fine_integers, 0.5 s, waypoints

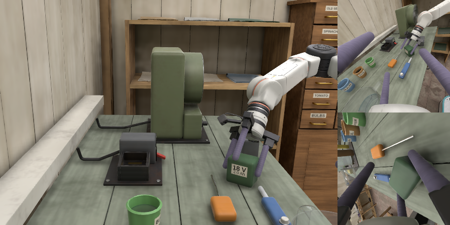R 631 -155 63, 40 59 -70, 53 -77 -35, 89. L 515 125 258, 56 -82 -11, -83 -56 -4, 116. Camera 853 641 428, -3 -96 -27, -100 3 2
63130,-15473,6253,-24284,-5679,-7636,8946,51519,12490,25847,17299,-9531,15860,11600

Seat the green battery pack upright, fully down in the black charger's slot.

63493,-15608,10738,-24343,-5499,-7656,7965,51556,12461,25831,17300,-9536,15869,11600
